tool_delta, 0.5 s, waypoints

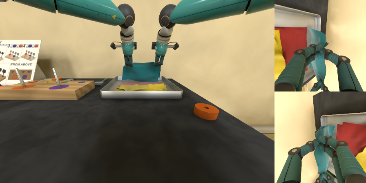R 117 30 573, 0 74 68, 0 68 -74, 0, tips 0 -11 143, 12 1 142, -12 -2 146. L -45 30 570, 0 74 67, 2 -67 74, 0, tips 0 7 143, 12 1 143, -12 -3 144. Base. Head 0 20. Camera 155, 0 34 94, 100 0 0

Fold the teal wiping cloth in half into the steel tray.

R500530505498500500501t500518490i500493497m500483490 L500469506502500500501t500482490i500512493m500513493 B500500500
